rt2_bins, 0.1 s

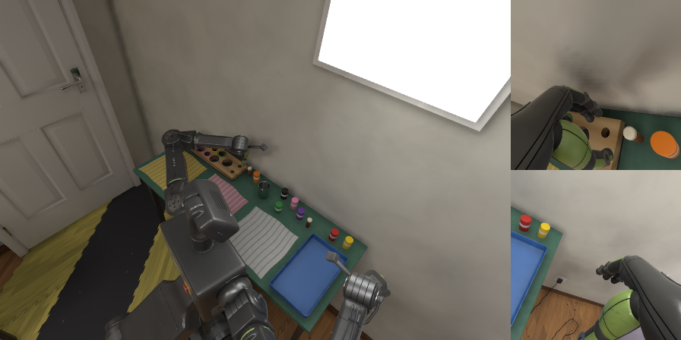R 338 -371 255, 0 0 -100, 100 0 0, 96, tips 15 -12 123, 21 106 124, 4 106 125, -13 107 122, -28 104 102. L 434 401 109, 1 2 -100, -59 -81 -2, 47, tips 15 -16 125, 24 -78 126, 7 -78 125, -10 -40 66, -21 -39 60. Base. Camera -120 -431 1076, 42 55 -72, 83 -56 5

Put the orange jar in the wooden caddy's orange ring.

0 128 128 128 128 128 128 0 128 128 128 128 128 128 128 128 128 128 128 128 128 128 128 133 114 127 127 128 127 130 128 128 128 128 128 128 128 128 128 128 128 128 128 128 128 128 128 128
